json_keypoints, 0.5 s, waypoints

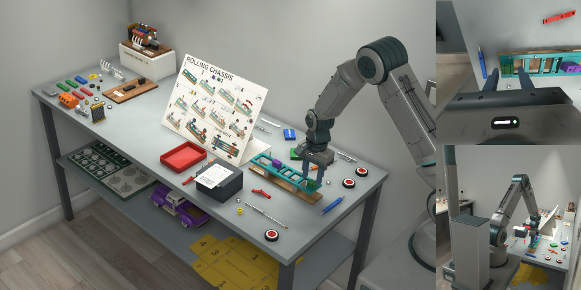R 531 -105 87, 0 0 -100, 100 6 0, 42. Base. Camera -196 1053 1134, 58 -58 -57, -71 -71 0
{"arm": {"points": [530.7, -105.3, 206.5, 499.9, -106.7, 86.4, 562.0, -103.2, 86.6]}, "base": [0.0, 0.0, 0.000]}

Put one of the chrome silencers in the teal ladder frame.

{"arm": {"points": [560.4, -39.8, 215.3, 537.1, -57.4, 95.2, 584.2, -21.6, 95.4]}}
